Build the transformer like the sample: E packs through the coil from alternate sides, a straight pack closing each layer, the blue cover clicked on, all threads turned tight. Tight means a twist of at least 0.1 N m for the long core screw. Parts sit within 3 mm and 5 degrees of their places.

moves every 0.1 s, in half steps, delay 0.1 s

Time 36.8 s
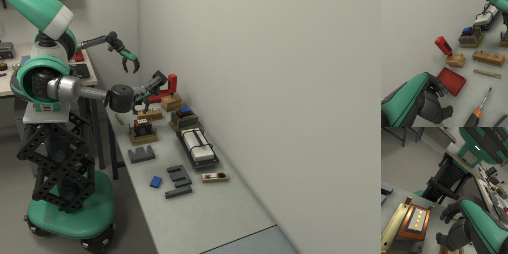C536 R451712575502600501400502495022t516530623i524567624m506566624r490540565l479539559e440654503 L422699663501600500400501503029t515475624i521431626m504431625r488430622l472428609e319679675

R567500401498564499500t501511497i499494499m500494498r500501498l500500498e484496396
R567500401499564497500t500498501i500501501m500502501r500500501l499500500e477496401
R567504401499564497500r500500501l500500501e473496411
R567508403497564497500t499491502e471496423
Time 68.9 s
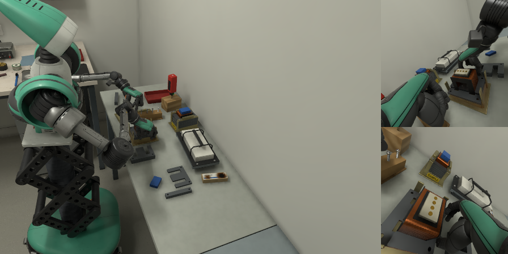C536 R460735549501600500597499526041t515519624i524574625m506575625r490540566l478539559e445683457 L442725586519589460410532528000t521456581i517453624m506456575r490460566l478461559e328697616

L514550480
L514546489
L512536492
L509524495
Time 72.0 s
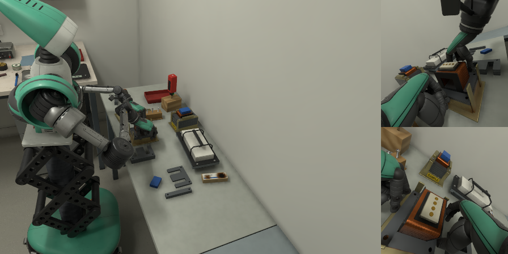C536 R460735549501600500597499526037t514520624i523572625m506572625r490540566l478539559e445683457 L445736577519588458410534529000t521456581i517450625m506456575r490460566l478461559e332702611

R500498500i501496500m500495500 L477456520i499496501
Rt501503500i501496500m500497500 L473436516i500502500e475480515
Ri500497500 L479426528505496503500i501504499e482478520
Rt500503501 L486428551514490508500e492474532
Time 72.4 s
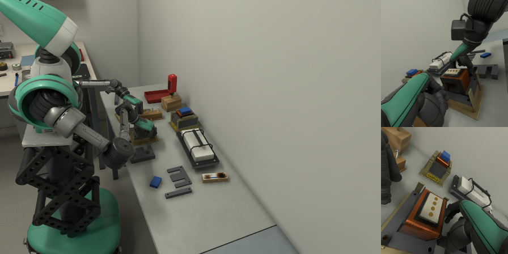C536 R460735549501600500597499526030t515524624i524569625m506568625r490540566l478539559e445683457 L441723583519590461409532528000t521456581i517452625m506456575r490460566l478461559e327698614

Rt501505499i499497499m500497499 L493434574520484514500
Rt501510498i499495499m500494498r500500497l501500498 L498442587523480517500
Rt501506499m500496499 L500446592523480517500
Rt500502500i500498500m500499500r500500497l501500497 L500446592525480518500
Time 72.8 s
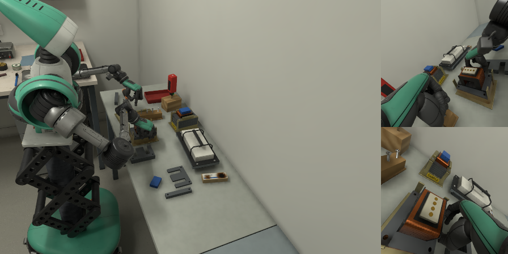C536 R460735549501600500597499526018t515531623i523565624m506564624r490540564l479540558e445683457 L440712600514596476404519520000t521456581i518453624m506456575r490460566l478461559e329691624

Rt500498501i501501501m500502501r500500497 L501446593527478519500
Rl500500498 L501446593527478519500
Rt500499500r500501498l500501498 L501454580522482514500
L501464560517486512500
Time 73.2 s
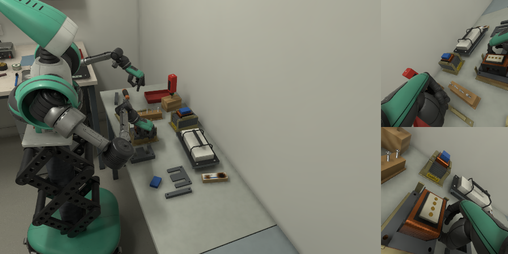C536 R460735549501600500597499526020t515530624i523565625m506565625r490540561l479540555e445683457 L440702619504600495400504507000t521456581i518453624m506456575r490460566l478461559e335682634

R502492490 L500478538512492508500
R512478475t500499501i500501500m500501500r499501501l500500501e507480475 L500490515
R511452472500490500500t500496501i500502500m500503501r500500504l500499503 L499498502
R499426482500474500500i500502500r500500504 L499500497500500500500
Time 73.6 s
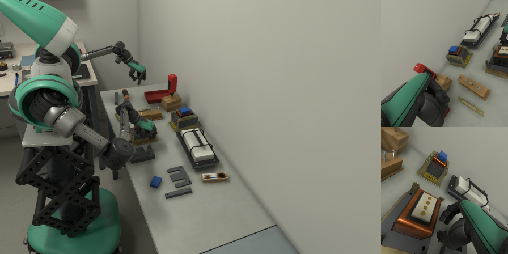C536 R462730546501600500596499528023t515528624i523566625m506567625r490541562l479540556e446679453 L440699625500600500400500503000t521456581i518453624m506456575r490460566l478461559e337679636

R494432495500470500500r500501503l500500503
R496466500r500500502l500500502 L500500500
R499492502
Rr500499501
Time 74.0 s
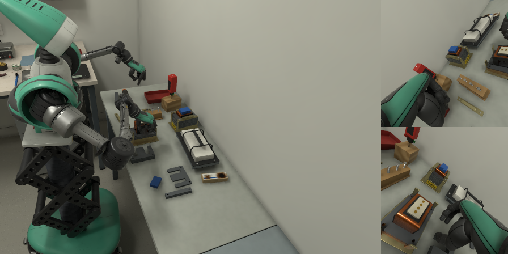C536 R461721545501600500591499541027t515526624i524567625m506568626r490541565l478540559e447675449 L440699625500600500400500503000t521456581i518453624m506456575r490460566l478461559e337679636

R500498500500498500500l500499501
R491472505500480500500
R483442512499458502500
R477446516499442502500
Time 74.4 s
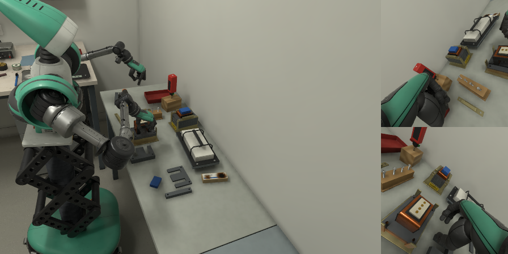C536 R459715546501600500584500554027t515526624i524567625m506568626r490540566l478539560e448672448 L440699625500600500400500503000t521456581i518453624m506456575r490460566l478461559e337679636

R475470517499438502500
R475488517499438502500l501500500
R476496518499436502500e505478489
R476500518499436502500e507478494
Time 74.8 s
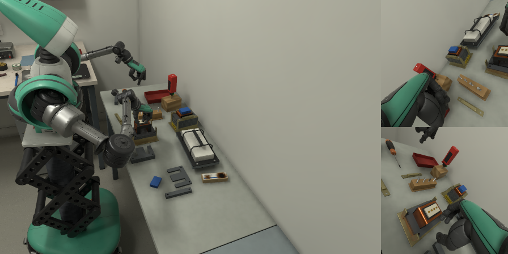C536 R454711550500600498551501586027t515526624i524567625m506568626r490540566l479539560e449667445 L440699625500600500400500503000t521456581i518453624m506456575r490460566l478461559e337679636

R475500517499438502500
R475500517499438502500
R476498518500438500500
R476498518500436500500
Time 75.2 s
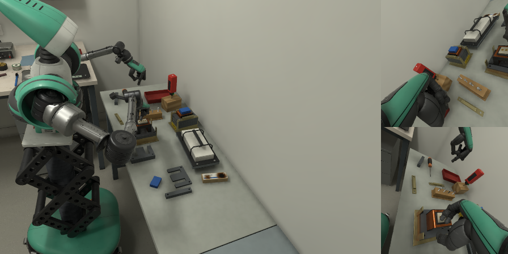C536 R448711554500600497501503600027t515526624i524567625m506568626r490540566l479539560e451664447 L440699625500600500400500503000t521456581i518453624m506456575r490460566l478461559e337679636

R475500517500436500500
R475500517498438499500
R475498517498438499500
R475498517498436499500
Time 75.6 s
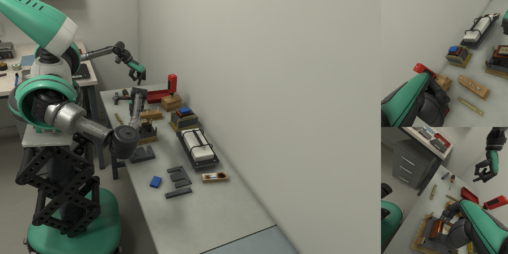C536 R443711558502600496456504590027t515526624i524567625m506568626r490540566l479539560e453664455 L440699625500600500400500503000t521456581i518453624m506456575r490460566l478461559e337679636

R475498517498436499500
R475498517498436499500
R475500517500436500500e506496560
R475500517501438498500
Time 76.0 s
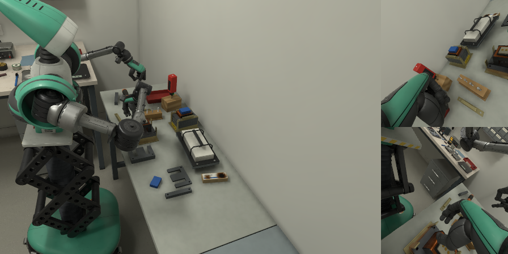C536 R438711561504600497423505564027t515526624i524567625m506568626r490540566l479539560e455665467 L440699625500600500400500503000t521456581i518453624m506456575r490460566l478461559e337679636

R477500516499438497500
R475498515499438497500
R475498517499438497500 L500500500
R475498517499436497500
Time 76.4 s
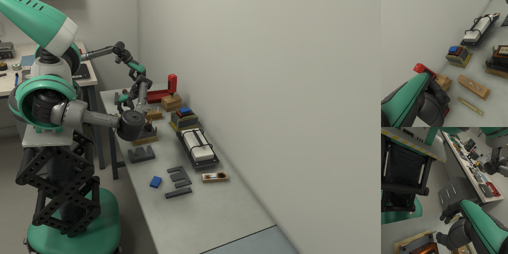C536 R433711565507600499403507523027t515526624i524567625m506568626r490540566l479539560e454664481 L440699625500600500400500503000t521456581i518453624m506456575r490460566l478461559e337679636

R475500517501438498500
R479500512501448498500e488486556
R485498509498462499500
R491498505500478500500
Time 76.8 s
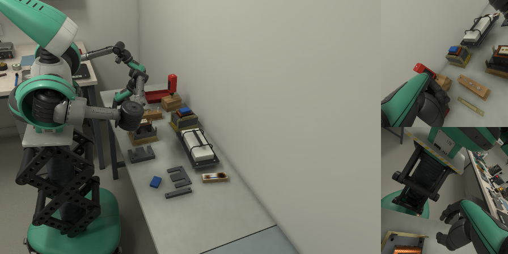C536 R428711568507600501401507484027t515526624i524567625m506568626r490540566l479539560e451662493 L440699625500600500400500503000t521456581i518453624m506456575r490460566l478461559e337679636

hold
R500500500
hold
hold
B500503500
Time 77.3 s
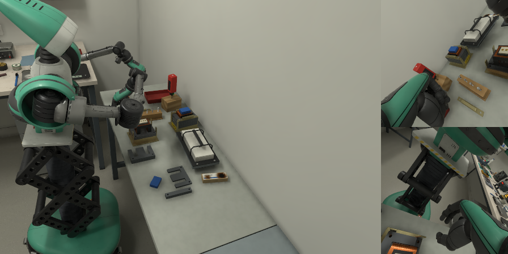C536 R428711568507600502402507481027t515526624i524567625m506568626r490540566l479539560e451662494 L440699625500600500400500503000t521456581i518453624m506456575r490460566l478461559e337679636

B499509500
B497516500
B496524500
B496530500
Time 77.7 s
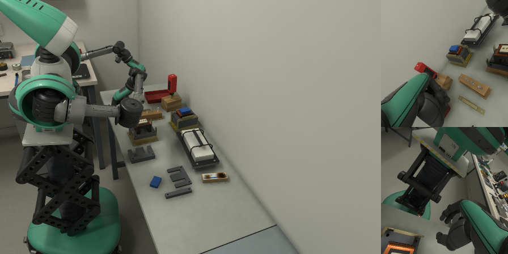C536 R426711572507600502402507481027t515526624i524567625m506568626r490540566l479539560e448662500 L438699628500600500400500503000t521456581i518453624m506456575r490460566l478461559e334679642

B495536500
B494541500
B494545500
B494547500
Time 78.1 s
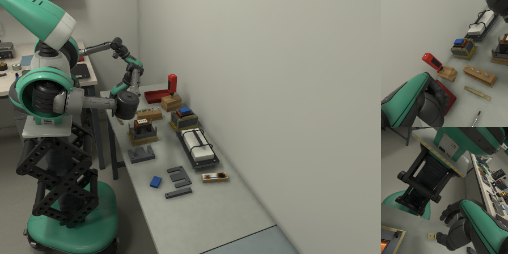C536 R420711587507600502402507481027t515526624i524567625m506568626r490540566l479539560e442662516 L432699644500600500400500503000t521456581i518453624m506456575r490460566l478461559e328679658

B493548500
B493548500
B493547500
B493546500
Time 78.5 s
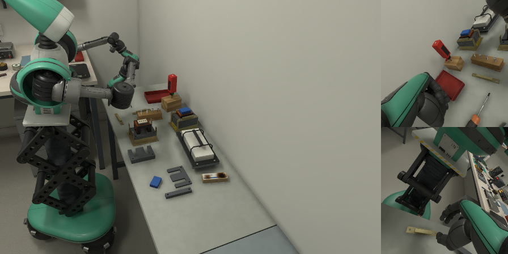C536 R411711607507600502402507481027t515526624i524567625m506568626r490540566l479539560e433662535 L423699663500600500400500503000t521456581i518453624m506456575r490460566l478461559e319679677

B494543500
B495538501
B496532501
B496526500
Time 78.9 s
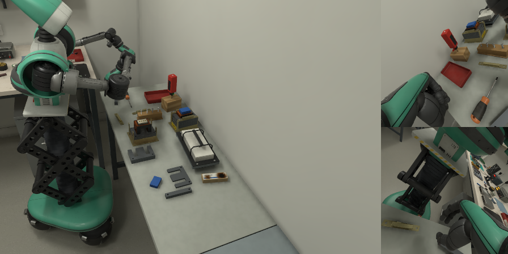C536 R403711625507600501402507481027t515526624i524567625m506568626r490540566l479539560e427662550 L415699682500600500400500503000t521456581i518453624m506456575r490460566l478461559e312679692

B497520500
B498512500
B499505500
hold
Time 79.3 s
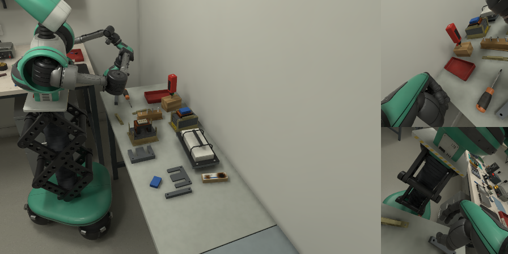C536 R401711631507600501402507481027t515526624i524567625m506568626r490540566l479539560e424662556 L413699687500600500400500503000t521456581i518453624m506456575r490460566l478461559e310679698

B500501500
B500503500
B500504500
B499505500
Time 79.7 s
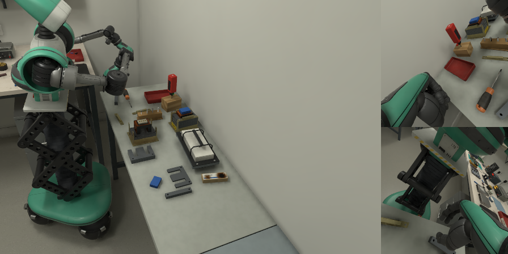C536 R401711630507600502402507481027t515526624i524567625m506568626r490540566l479539560e424662556 L413699686500600500400500503000t521456581i518453624m506456575r490460566l478461559e310679699

B499506500
B499507500
B499507500
B499507500
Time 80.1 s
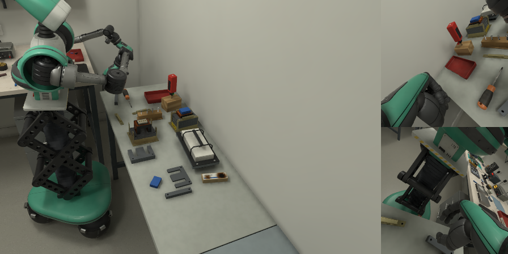C536 R400711633507600502402507481027t515526624i524567625m506568626r490540566l479539560e423662559 L412699689500600500400500503000t521456581i518453624m506456575r490460566l478461559e308679701

B499508500
B499509500
B498510500
B498510500
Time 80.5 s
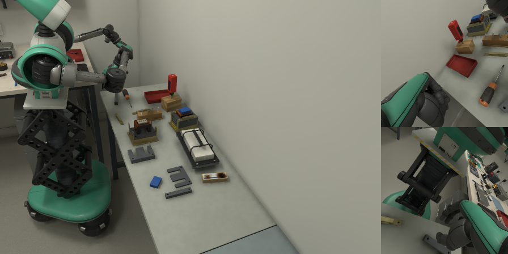C536 R398711636507600502402507481027t515526624i524567625m506568626r490540566l479539560e421662562 L410699693500600500400500503000t521456581i518453624m506456575r490460566l478461559e307679705

B499511500
B499511500
B498511500
B498511500
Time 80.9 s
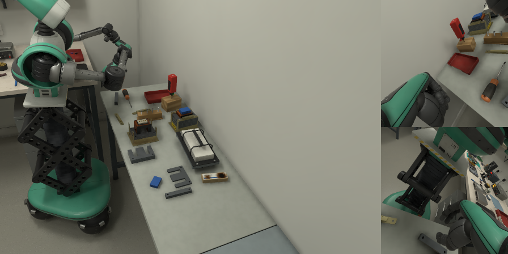C536 R396711641507600502402507481027t515526624i524567625m506568626r490540566l479539560e419662567 L408699698500600500400500503000t521456581i518453624m506456575r490460566l478461559e305679709

B499511500
B499510500
B498510500
B498510500
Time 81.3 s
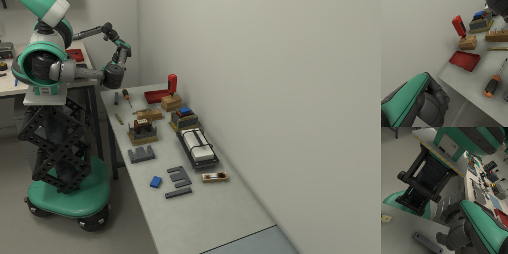C536 R394711645507600502402507481027t515526624i524567625m506568626r490540566l479539560e417662571 L406699702500600500400500503000t521456581i518453624m506456575r490460566l478461559e303679713

B499509500
B499508500
B499508500
B499507500
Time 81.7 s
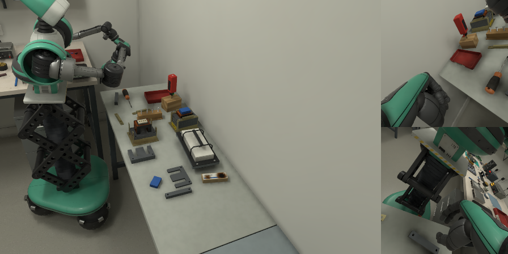C536 R393711649507600502402507481027t515526624i524567625m506568626r490540566l479539560e416662574 L405699705500600500400500503000t521456581i518453624m506456575r490460566l478461559e302679717

B499506500
B499506500
B499505500
B500504500
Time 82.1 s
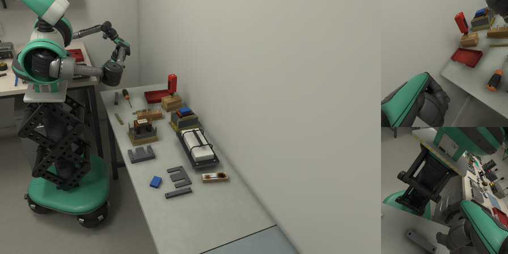C536 R392711651507600502402507481027t515526624i524567625m506568626r490540566l479539560e415662577 L404699707500600500400500503000t521456581i518453624m506456575r490460566l478461559e301679719

hold
B500501500
hold
B500501500
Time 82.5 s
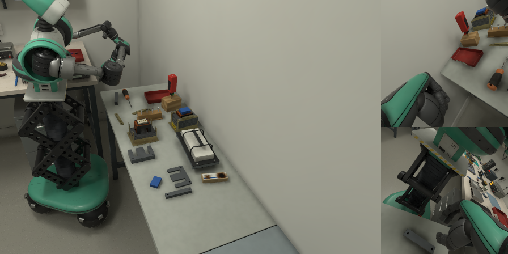C536 R392711652507600502402507481027t515526624i524567625m506568626r490540566l479539560e415662577 L404699708500600500400500503000t521456581i518453624m506456575r490460566l478461559e300679719

B500502500
B499502500
B499503500
B500504500
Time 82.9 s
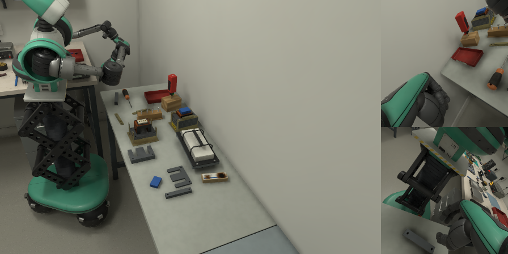C536 R391711652507600502402507481027t515526624i524567625m506568626r490540566l479539560e414662578 L403699709500600500400500503000t521456581i518453624m506456575r490460566l478461559e300679720

B500504500
B499504500
B499505500
B499505500
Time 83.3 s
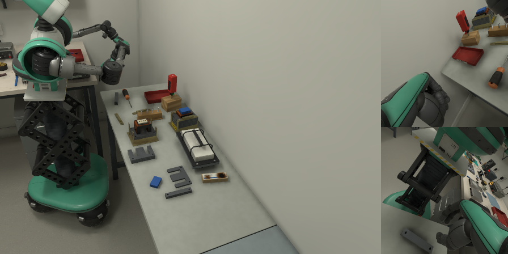C536 R391711654507600502402507481027t515526624i524567625m506568626r490540566l479539560e414662580 L403699710500600500400500503000t521456581i518453624m506456575r490460566l478461559e299679722

B499505500
B499505500
B500505500
B500505500
